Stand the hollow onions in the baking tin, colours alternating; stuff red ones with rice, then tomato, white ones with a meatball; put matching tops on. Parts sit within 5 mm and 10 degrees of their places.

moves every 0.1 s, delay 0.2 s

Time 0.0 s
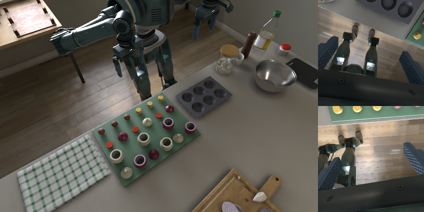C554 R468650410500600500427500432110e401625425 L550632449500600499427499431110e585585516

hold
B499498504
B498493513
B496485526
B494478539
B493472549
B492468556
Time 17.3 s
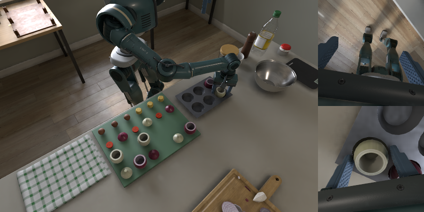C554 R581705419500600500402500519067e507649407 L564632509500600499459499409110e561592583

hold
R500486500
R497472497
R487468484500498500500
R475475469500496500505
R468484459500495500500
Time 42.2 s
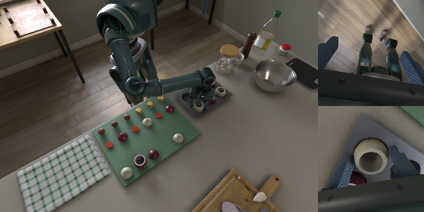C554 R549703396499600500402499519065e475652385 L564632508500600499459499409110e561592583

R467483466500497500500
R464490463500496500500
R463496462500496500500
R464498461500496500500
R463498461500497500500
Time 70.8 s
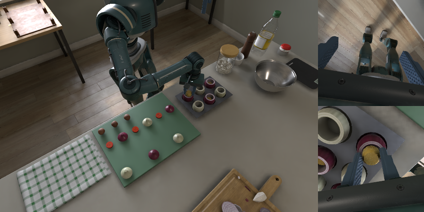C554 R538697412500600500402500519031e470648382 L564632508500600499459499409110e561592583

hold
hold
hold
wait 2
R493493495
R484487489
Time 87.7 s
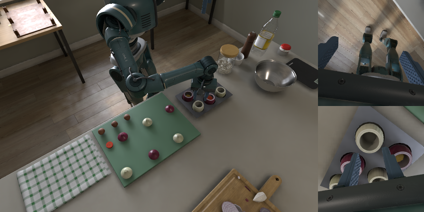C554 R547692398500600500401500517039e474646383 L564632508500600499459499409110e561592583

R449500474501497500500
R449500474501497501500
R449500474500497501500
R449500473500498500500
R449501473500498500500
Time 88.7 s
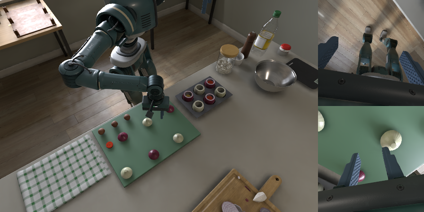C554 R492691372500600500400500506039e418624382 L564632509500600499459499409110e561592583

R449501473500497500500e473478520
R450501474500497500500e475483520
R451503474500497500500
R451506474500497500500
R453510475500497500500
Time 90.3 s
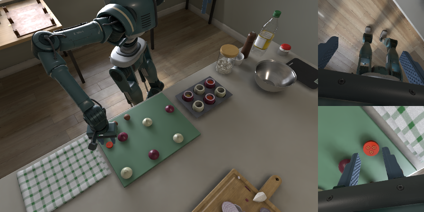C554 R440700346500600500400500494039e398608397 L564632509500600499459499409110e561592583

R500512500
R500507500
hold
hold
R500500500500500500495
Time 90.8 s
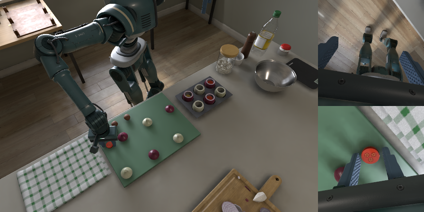C554 R440706346500600500400500494039e400610395 L564632508500600499459499409110e561592583

hold
hold
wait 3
R500500500500500500497
hold
hold
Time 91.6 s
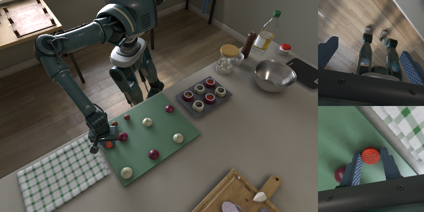C554 R440706346500600500400500494034e400610395 L564632509500600499459499409110e561592583

hold
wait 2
R502486502
R506473505
R517466513500501500500e492492509
R529468522500503500500e495495506
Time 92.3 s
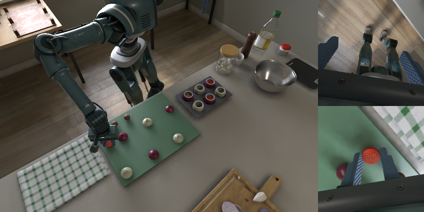C554 R440703346500600500400500494032e400609396 L564632508500600499459499409110e561592583

R538474528500503501500e499499501
R541483531500503501500e507501494
R544490533500503500500e512505489
R544495533500503500500e514510486
R546497533500503500500
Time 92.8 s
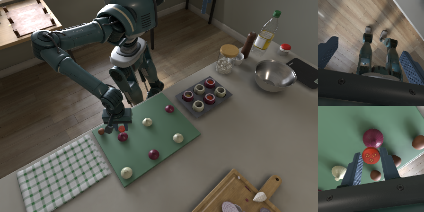C554 R458689359499600499400499498032e399607397 L564632509500600499459499409110e561592583

R545499533501503500500
R545500533501503500500
R545500533500503500500
R545500533500503500500
R545500532500504500500
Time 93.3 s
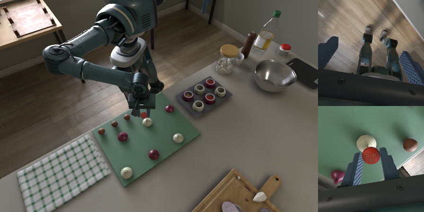C554 R483688375500600500400500504032e409615388 L564632508500600499459499409110e561592583

R546500533500503500500
R546500533500503500500
R546501533500503500500
R545501532499503500500e556528498
R545502532499503500500
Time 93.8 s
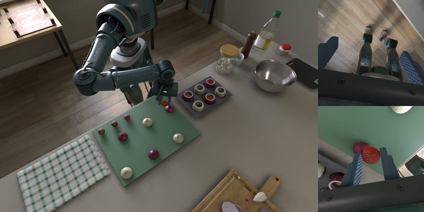C554 R508689392499600500401499510032e431634378 L564632508501600499459499409110e561592583

R545503532500503499500
R543507531500503499500
R539509528500503500500
R528512520500503500500
R518513513500503499500
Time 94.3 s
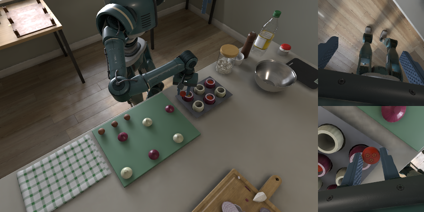C554 R531691408499600500401499516032e460647380 L564632508501600499459499409110e561592583

R508509505500502499500
hold
R500500500
hold
hold
R500504500
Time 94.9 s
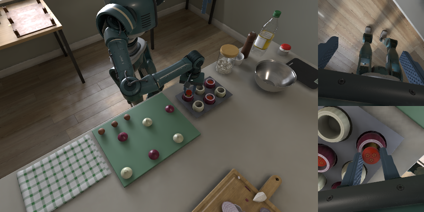C554 R538695413500600500402500519032e470651383 L564632509500600499459499409110e561592583

R499507499
R499508499
R500505500
R500503500
R500501500500500500507
hold
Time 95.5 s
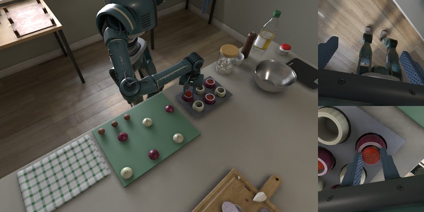C554 R538698413500600500402500519032e470652383 L564632508500600499459499409110e561592583

hold
hold
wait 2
R492492497
R483486493
R469486486500499500500
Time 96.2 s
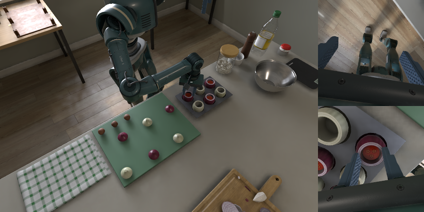C554 R538698413500600500402500519039e469652383 L564632509500600499459499409110e561592583

R457492482500497500500
R451496480500496500500
R449499479501495501500
R451500480501495501500
R451500480500496500500
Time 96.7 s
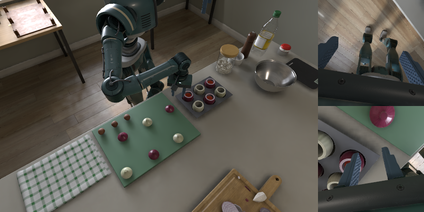C554 R520693406500600499401500516039e451645378 L564632508500600499459499409110e561592583

R450500479500496500500
R450500479501496500500
R451501480501496501500
R451501480500496501500
R451502479500496500500e460459528
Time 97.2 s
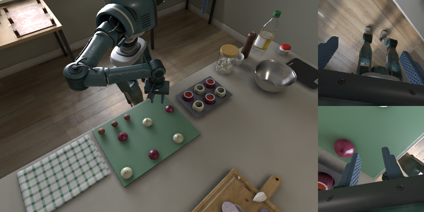C554 R494693396500600500400500507039e421626381 L564632508500600499459499409110e561592583

R451502479500496500500
R455503481500496500500
R460505482500496500500
R469508486500496500500
R480509491500496500500
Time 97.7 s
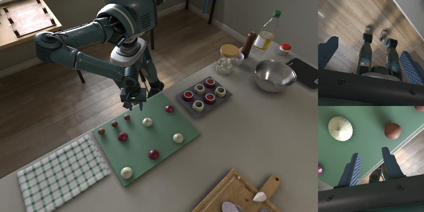C554 R468693386500600500400500499039e401605396 L564632509500600499459499409110e561592583

R490506496
R497502499500499500500
hold
hold
R500505499
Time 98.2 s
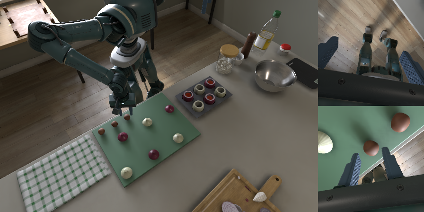C554 R458696382500600500400500494039e398601401 L564632508500600499459499409110e561592583

R500510498
R500516499
R501519499
R500518500
R500513500
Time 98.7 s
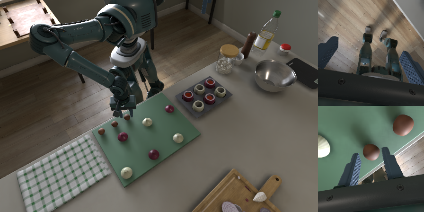C554 R458701381500600500400500494039e399602399 L564632508500600499459499409110e561592583

R500507500
hold
hold
R500499500500500500494
hold
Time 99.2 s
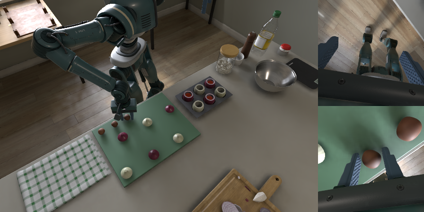C554 R458706381500600500400500494039e401604396 L564632509500600499459499409110e561592583

hold
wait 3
R500500500500500500497
hold
hold
hold
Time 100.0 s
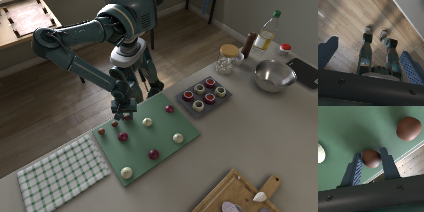C554 R458706381500600500400500494030e401604396 L564632509500600499459499409110e561592583

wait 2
R503488501
R508475503
R521469508500501500500
R535472512500502501500e508516488
R546480515500502501500
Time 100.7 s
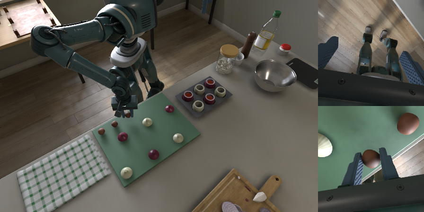C554 R461699382500600500400500494030e400603398 L564632508500600499459499409110e561592583

R550487516500503500500
R551492518500503500500
R551495517500503500500
R552498517500502500500
R552499517500502500500
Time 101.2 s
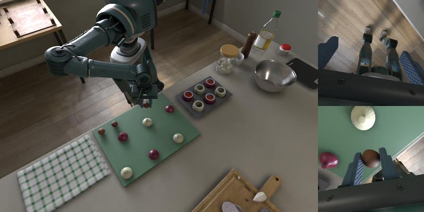C554 R486691390499600500400499499030e411616387 L564632509500600499459499409110e561592583

R552500517500503500500
R552500517499503500500
R552500517499502499500e558530500
R552500518500502499500e557521504
R552500518500503499500e557518509
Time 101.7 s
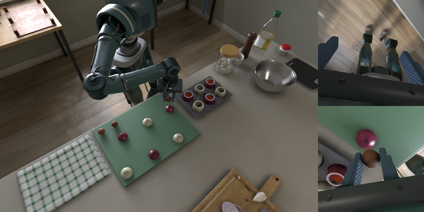C554 R513691398499600500400499505030e439640378 L564632508501600499459499409110e561592583

R553500518500503500500
R553500518500503500500
R552500517499503499500
R552500518499503499500
R552500518500503499500
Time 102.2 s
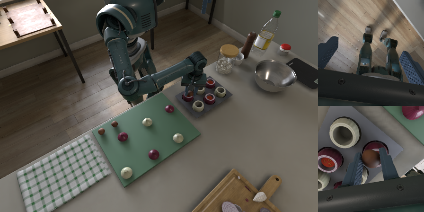C554 R541691407499600500401499510030e469649382 L564632508501600499459499409110e561592583

R553501517500503499500
R552502517500503499500
R550503517500503499500
R545505514500502499500
R534508511500502499500
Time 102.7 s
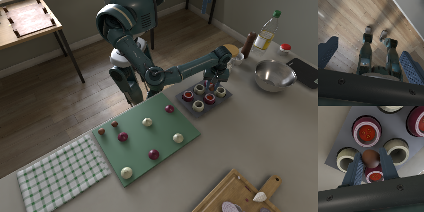C554 R568692415499600500401499516030e495649395 L564632508501600499459499409110e561592583

R522509506500503499500
R511506502
R504502500
hold
hold
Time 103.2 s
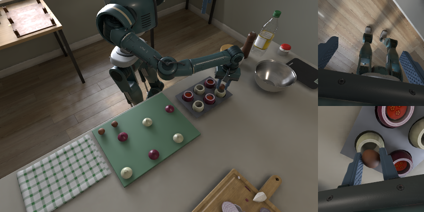C554 R581695419499600500402499520030e508646407 L564632508500600499459499409110e561592583

hold
R501505499
R501509499
R501509499
R501506500
R500503500
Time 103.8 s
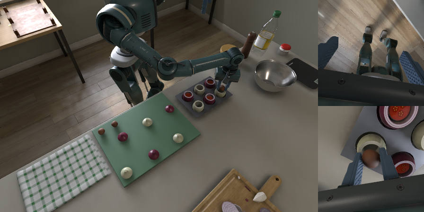C554 R581697419499600500402499520030e508647407 L564632509500600499459499409110e561592583

R500502500500500500509
hold
R500500500
hold
hold
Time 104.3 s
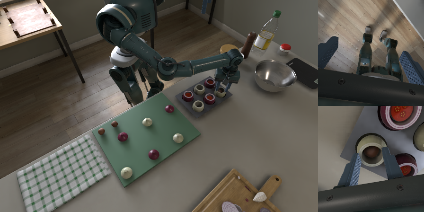C554 R582699419499600500402499519039e508647408 L564632508500600499459499409110e561592583

hold
R491493497
R480487493
R465487487500499500500
R454491483500498500500
R448495480500497500500
